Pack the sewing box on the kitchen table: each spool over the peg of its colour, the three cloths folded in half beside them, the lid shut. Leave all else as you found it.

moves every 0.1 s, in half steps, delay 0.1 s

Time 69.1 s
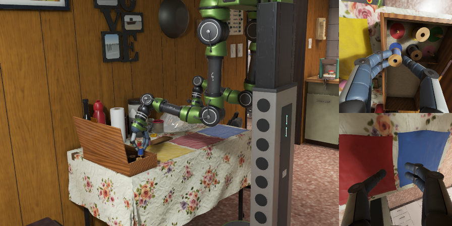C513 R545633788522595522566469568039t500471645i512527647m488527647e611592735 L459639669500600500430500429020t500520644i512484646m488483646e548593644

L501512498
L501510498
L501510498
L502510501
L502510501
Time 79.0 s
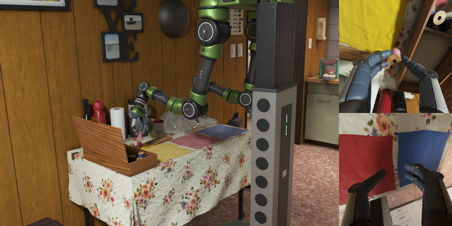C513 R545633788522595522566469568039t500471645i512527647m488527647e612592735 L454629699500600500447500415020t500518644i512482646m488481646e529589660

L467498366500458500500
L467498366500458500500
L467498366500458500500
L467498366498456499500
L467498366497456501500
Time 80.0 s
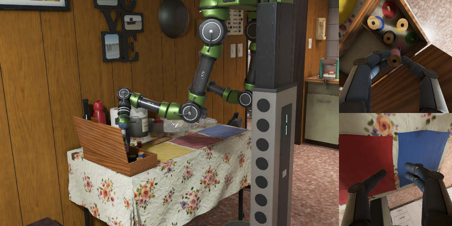C513 R545633788522595522566469568039t500471645i512527647m488527647e611592735 L442630653500600500499500400020t500518644i512482646m488481646e525589650

L492528480497472501500
L498528489497478501500
L500524494497482501500
L501518498500486500500
L501512498
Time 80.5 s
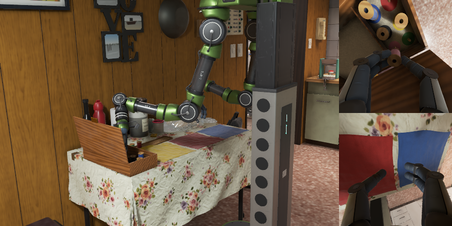C513 R545633788522595522566469568039t500471645i512527647m488527647e611592735 L440636650500600499517499401020t500518644i512482646m488481646e522588649

hold
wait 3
L502498501
L504502501
L505504504
L507506505
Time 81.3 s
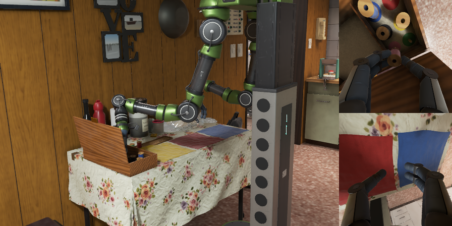C513 R545633788522595522566469568039t500471645i512527647m488527647e611592735 L440637650500600500519500402020t500518644i512482646m488481646e521588649

L506506502
L504506501
L502508501
L502510501
L503512499t500492498i500508497m500510497
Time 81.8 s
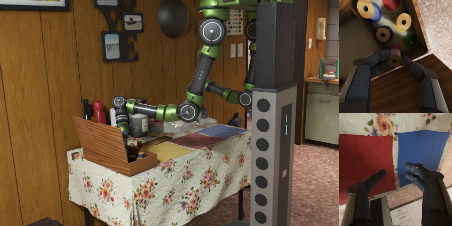C513 R545633788522595522566469568039t500471645i512527647m488527647e611592735 L441639650500600500519500402020t500518644i512482646m488481646e522588649

L503512499
L503512499
L502510501
L502512501
L502512501
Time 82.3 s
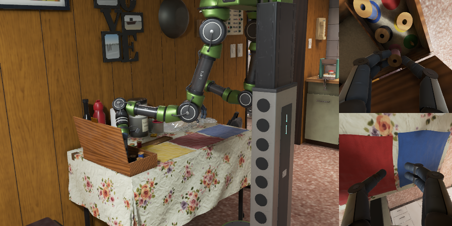C513 R545633788522595522566469568039t500471645i512527647m488527647e611592735 L441641650500600500519500402020t500519645i512483646m488482646e522588649

L503512499
L503512499
L503510499
hold
Lt500490496i500507498m500508497
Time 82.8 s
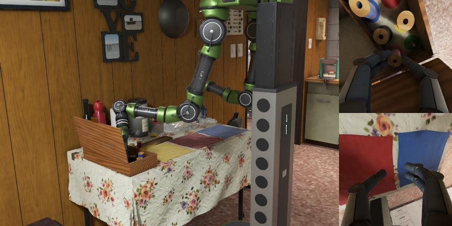C513 R545633788522595522566469568039t500471645i512527647m488527647e611592735 L441644650500600500519500402020t500519645i512483646m488482646e522588649

hold
hold
Lt500495499i500504499m500505499
Lt500501501i500501500m500501500
Lt500502501i500499500m500499500
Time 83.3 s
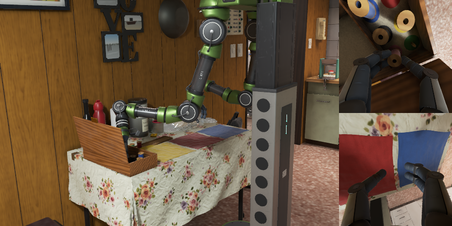C513 R545633788522595522566469568039t500471645i512527647m488527647e611592735 L441644650500600500519500402020t500519645i512482646m488481646e522588649

Lt500503500i500497500m500498500
Lt500504500i500496500m500496500
hold
Lt500502500i500497500m500497500
hold
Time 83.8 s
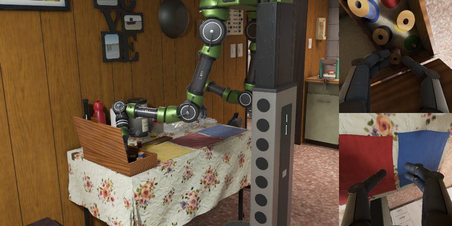C513 R545633788522595522566469568039t500471645i512527647m488527647e611592735 L441644650500600500519500402029t500524646i512479646m488478647e522588649

Li500498500
Lt500501500m500499500
hold
Li500499500
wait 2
L502484501502504501500t500506500i500494500m500494500
L502468501501510503500
L502446501501516503500
L504432506499524502500
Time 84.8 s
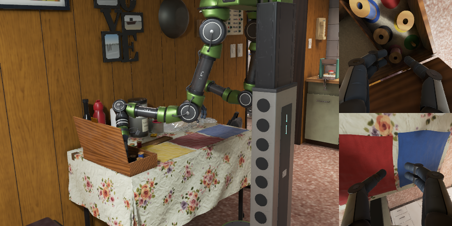C513 R545633788522595522566469568039t500471645i512527647m488527647e611592735 L441642650500600500516500401041t500530646i512472647m488472647e523589649

L506434524500532500500
L509446544500540500500
L512466566500544500500
L512482581500546500500
L514492588500548500500
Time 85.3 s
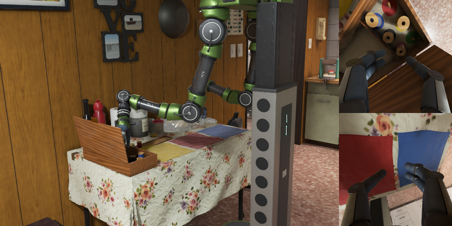C513 R545633788522595522566469568039t500471645i512527647m488527647e611592735 L442631657499600500493500400044t500531646i512470647m488470647e526589651

L513496590500548500500
L513498590500548500500
L513498590500548500500
L515498593500548500500
L515498593500548500500
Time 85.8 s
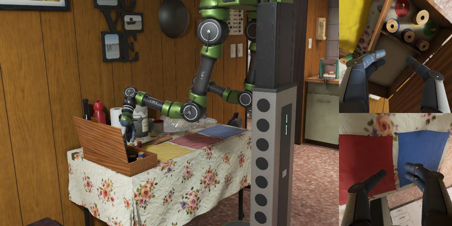C513 R545633788522595522566469568039t500471645i512527647m488527647e611592735 L443631673500600500464500407044t500531646i512470647m488470647e527590654

L515498593500548500500
L513498592502548501500
L513498590502548501500
L513498590502548501500
L513500592500546500500
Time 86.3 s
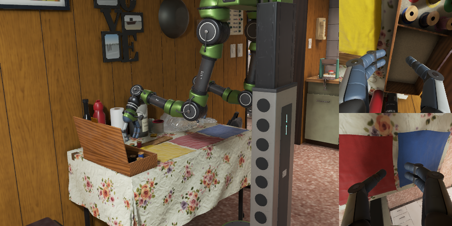C513 R545633788522595522566469568039t500471645i512527647m488527647e611592735 L446631694500600500433500426044t500531646i512470647m488470647e528589659

L514502595500546500500
L515508597500548500500
L514512599502548501500
L514516599502548501500
L515518597502548501500
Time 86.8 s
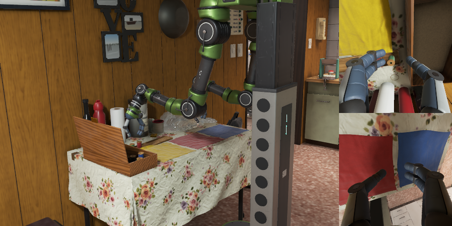C513 R545633788522595522566469568039t500471645i512527647m488527647e611592735 L448632713500600500413499451044t500531646i512470647m488470647e527588665

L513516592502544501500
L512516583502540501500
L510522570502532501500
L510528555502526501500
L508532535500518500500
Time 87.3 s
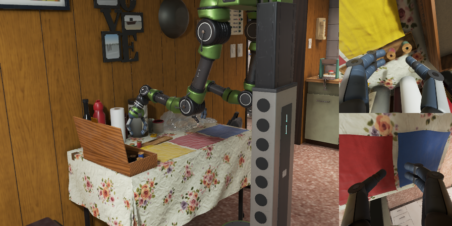C513 R545633788522595522566469568039t500471645i512527647m488527647e612592735 L450636730499600500403499477044t500531646i512470647m488470647e526586670

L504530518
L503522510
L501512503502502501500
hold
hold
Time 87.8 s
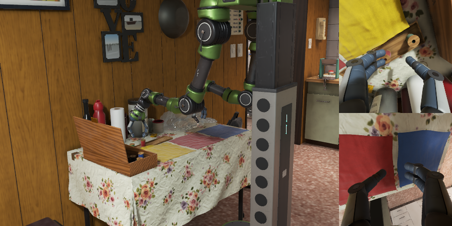C513 R545633788522595522566469568039t500471645i512527647m488527647e612592735 L450641734500600500402500483044t500531646i512470647m488470647e525585671

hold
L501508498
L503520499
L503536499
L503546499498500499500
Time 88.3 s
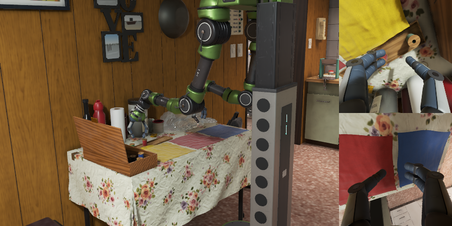C513 R545633788522595522566469568039t500471645i512527647m488527647e612592735 L450643733499600500401500483044t500531646i512470647m488470647e525585671

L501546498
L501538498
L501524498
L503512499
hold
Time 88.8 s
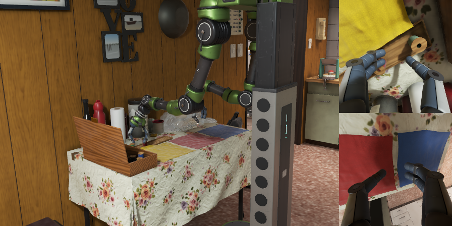C513 R545633788522595522566469568039t500471645i512527647m488527647e612592735 L450651733500600500401500483044t500531646i512470647m488470647e525585672

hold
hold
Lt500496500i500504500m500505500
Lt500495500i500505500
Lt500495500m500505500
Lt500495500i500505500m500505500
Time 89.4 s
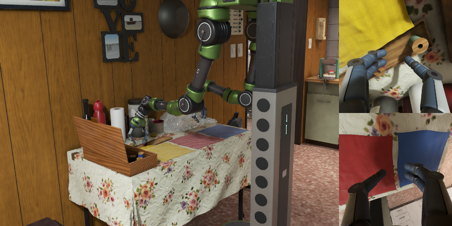C513 R545633788522595522566469568039t500471645i512527647m488527647e612592735 L451651734500600500401500483036t500527646i512474647m488475647e525585672

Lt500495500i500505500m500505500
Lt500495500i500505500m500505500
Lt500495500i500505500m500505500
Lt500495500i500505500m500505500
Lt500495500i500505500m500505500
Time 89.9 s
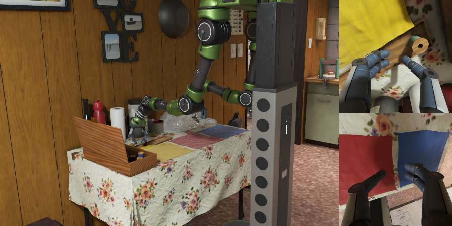C513 R545633788522595522566469568039t500471645i512527647m488527647e612592735 L451651733500600500401500483023t500521646i512480647m488481647e525585672

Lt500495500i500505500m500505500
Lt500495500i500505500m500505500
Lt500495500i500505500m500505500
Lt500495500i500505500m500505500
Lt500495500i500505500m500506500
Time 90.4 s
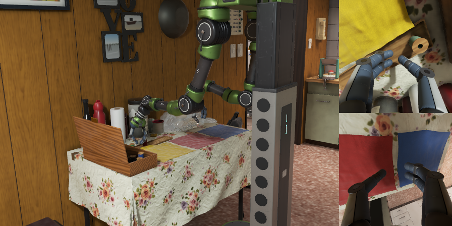C513 R545633788522595522566469568039t500471645i512527647m488527647e612592735 L451651733500600500401500483009t500513646i512487647m488487647e525585672

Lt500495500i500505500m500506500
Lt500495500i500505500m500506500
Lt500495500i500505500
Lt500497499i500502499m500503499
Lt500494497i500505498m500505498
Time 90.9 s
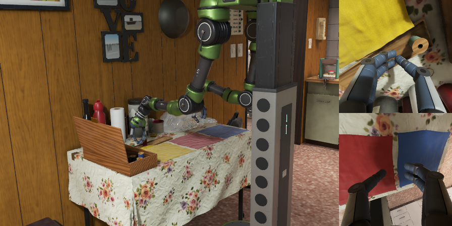C513 R545633788522595522566469568039t500471645i512527647m488527647e612592735 L451651734500600500401500483000t500505645i512495646m488496646e525585672

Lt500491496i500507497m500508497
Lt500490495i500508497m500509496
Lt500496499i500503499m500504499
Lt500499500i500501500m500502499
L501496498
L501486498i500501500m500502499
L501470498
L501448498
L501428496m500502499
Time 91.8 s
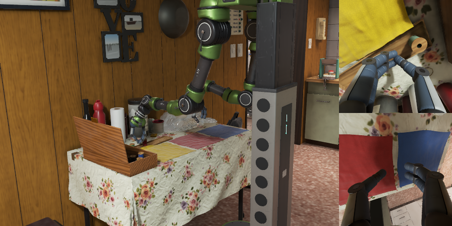C513 R545633788522595522566469568039t500471645i512527647m488527647e612592735 L450650733500600500401500483000t500505645i512495646m488496646e525585672

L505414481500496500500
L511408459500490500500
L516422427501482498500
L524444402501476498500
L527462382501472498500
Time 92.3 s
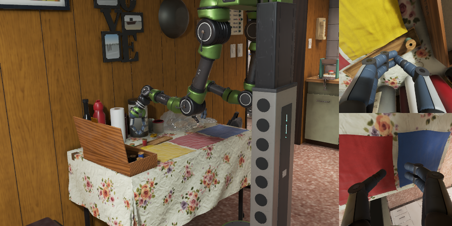C513 R545633788522595522566469568039t500471645i512527647m488527647e612592735 L452634729500600500402500479000t500505645i512495646m488496646e527587668

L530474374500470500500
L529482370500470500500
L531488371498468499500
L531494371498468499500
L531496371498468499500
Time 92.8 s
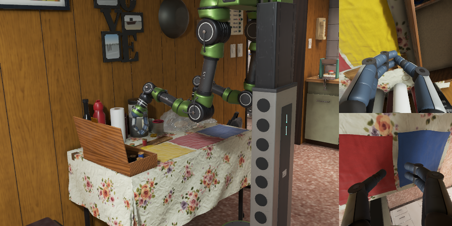C513 R545633788522595522566469568039t500471645i512527647m488527647e611592735 L457629705500600501408500460000t500505645i512495646m488496646e537591655

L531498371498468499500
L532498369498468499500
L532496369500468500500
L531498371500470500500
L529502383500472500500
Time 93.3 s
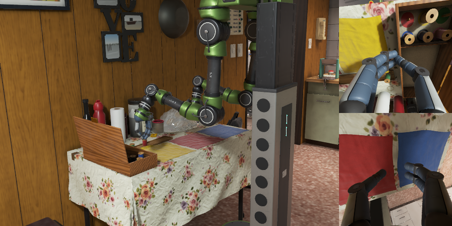C513 R545633788522595522566469568039t500471645i512527647m488527647e611592735 L463629679500600501419501441000t500505645i512495646m488496646e548593644

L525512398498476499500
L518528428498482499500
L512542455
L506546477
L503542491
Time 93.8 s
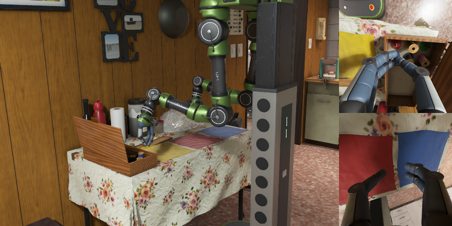C513 R545633788522595522566469568039t500471645i512527647m488527647e611592735 L467633661501600501429501429000t500505645i512495646m488496646e558592640

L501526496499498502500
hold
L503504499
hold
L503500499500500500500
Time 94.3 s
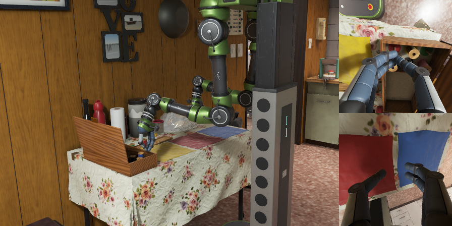C513 R545633788522595522566469568039t500471645i512527647m488527647e611592735 L468637660500600500430500429000t500505645i512495646m488496646e559592640

hold
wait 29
L502492511500502500500t500500499i500500499m500500499
L501486526500504500500t500509501i500491501m500492501
L502476548500506500500t500518501i500480501m500485501
L502472565500508500500t500522500i500476500m500480500
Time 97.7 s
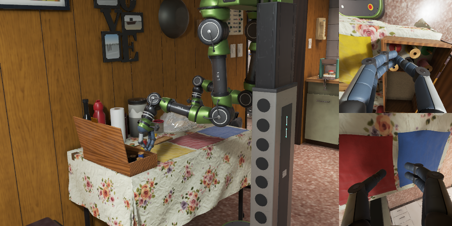C513 R545633788522595522566469568039t500471645i512527647m488527647e611592735 L468636662500600500429500429000t500508645i512492646m488493647e558592640

L497474588500512500500t500519500i500481500m500481500
L494480609500516500500m500485500
L489488622500520500500t500506500m500491500
L489494628500522500500
L488498630501522498500
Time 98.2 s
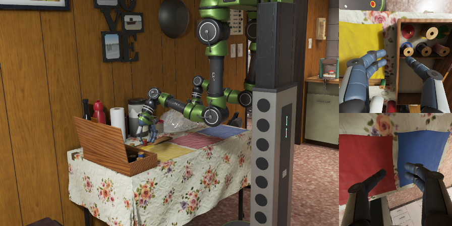C513 R545633788522595522566469568039t500471645i512527647m488527647e611592735 L466633679500600500424500435042t500530646i512471647m488471647e550593643

L487498632503520499500
L485498631503520499500
L485500631502520501500
L485500631502522501500
L485500631502522501500
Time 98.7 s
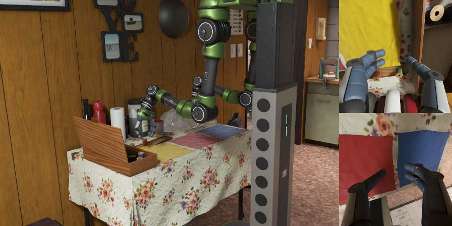C513 R545633788522595522566469568039t500471645i512527647m488527647e611592735 L463633704501600500415500447044t500531645i512470647m488470647e539592654

L485504631502522501500
L484510629500520500500
L486514618500518500500
L486518606502516501500
L490524586502514501500
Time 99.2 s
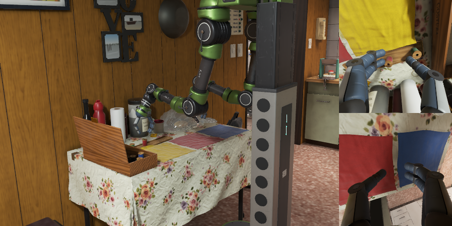C513 R545633788522595522566469568039t500471645i512527647m488527647e612592735 L459635732501600499408500460044t500531645i512470647m488470647e527585673

L493530566502510501500
L497534542
L500532523502504501500
L500522511
hold
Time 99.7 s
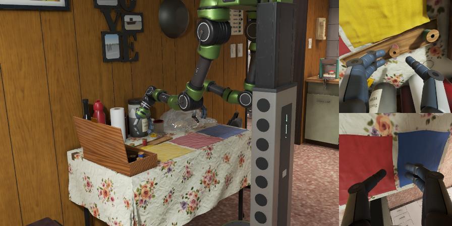C513 R545633788522595522566469568039t500471645i512527647m488527647e612592735 L458641743500600500406500466044t500531645i512470647m488470647e525582679

hold
hold
hold
L501508496
L501518496
L501534496
